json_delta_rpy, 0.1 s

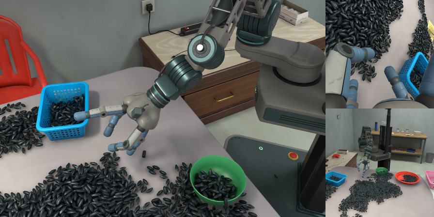R 520 468 840, 61 47 -64, 61 -79 0, 34, tips 0 -26 157, 124 0 138, 0 26 158, -84 0 163. Camera 207 971 1488, 23 -69 -68, -95 -32 0

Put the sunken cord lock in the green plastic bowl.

{"arm": {"position": {"x": -8.0, "y": -6.7, "z": -1.3}, "rotation": {"roll": 0.0, "pitch": 0.0, "yaw": -1.0}, "ring": {"ring_x": 3.2, "ring_y": 0.0, "ring_z": 0.9}}}
